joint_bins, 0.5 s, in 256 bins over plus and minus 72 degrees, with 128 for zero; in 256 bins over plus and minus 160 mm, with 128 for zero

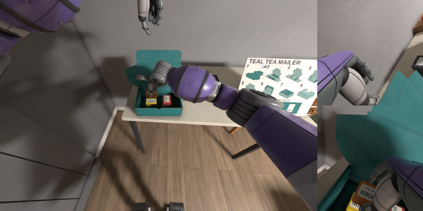R joints 93 17 -75 85 37 -69 73, 607 46 111, 0 23 -97, 100 -1 0, 45, tips 15 16 124, 21 76 125, 3 76 125, -12 76 122. L joints 121 34 -65 101 62 -69 30, 599 21 420, 37 -11 -92, -74 56 -37, 32, tips 15 -23 124, 21 -70 125, 4 -71 125, -13 -71 122. Torso joints 421. Base. Head 0 50. Camera 167 0 517, 64 0 -77, 0 -100 0

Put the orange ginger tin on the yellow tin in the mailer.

127 127 126 126 127 131 130 81 128 128 128 128 128 128 128 128 128 128 128 128 128 128 128 128 128 128 128 86 128 128 128 128 128 128 128 128 128 128 128 128 128 128 128 128 128 128
